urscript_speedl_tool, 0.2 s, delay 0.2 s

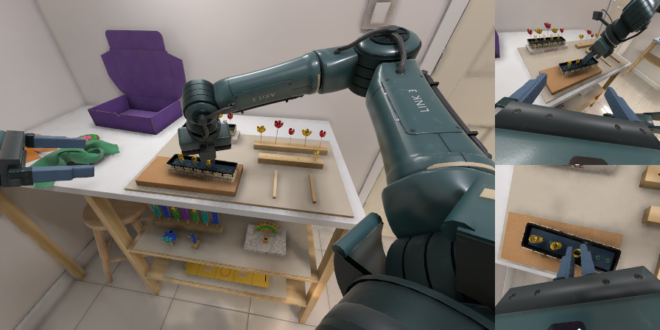R -106 309 437, -11 89 43, 96 0 26, 13. L -317 213 312, 71 38 59, 63 1 -77, 110. Base. Head -35 37. Camera 1185, 0 60 80, 100 0 0

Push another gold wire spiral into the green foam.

speedl(in_tool([0.000, -0.001, -0.002, 0.00, 0.00, 0.00]), a=5) # right
rq_move(198) # right
speedl(in_tool([0.000, 0.000, 0.000, 0.00, 0.00, 0.00]), a=5) # left
rq_move(0) # left
set_base([0.000, 0.000, 0.00])
set_head([0.00, 0.00])
